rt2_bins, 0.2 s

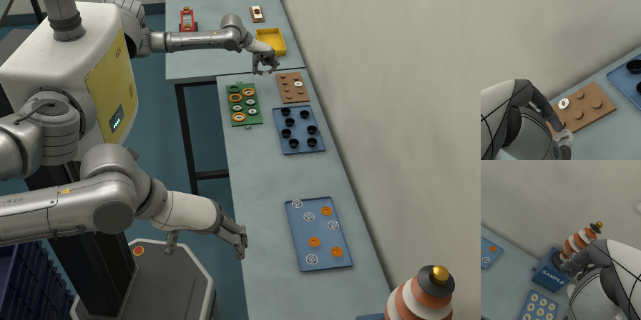R 419 -376 1241, 5 1 -100, 98 18 5, 104, tips 9 -10 133, 25 112 135, 7 113 135, -11 113 131. L 399 662 884, 8 -4 -100, -94 -33 -6, 11, tips 17 -32 122, 18 -70 124, 7 -48 70, -11 -45 62. Base. Camera 577 -823 1920, -14 69 -71, 99 16 -3

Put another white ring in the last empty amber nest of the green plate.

0 128 128 128 128 128 128 0 128 128 128 128 128 128 128 128 128 128 128 128 99 107 126 128 127 126 255 128 128 128 128 128 128 128 128 128 128 128 128 128 128 128
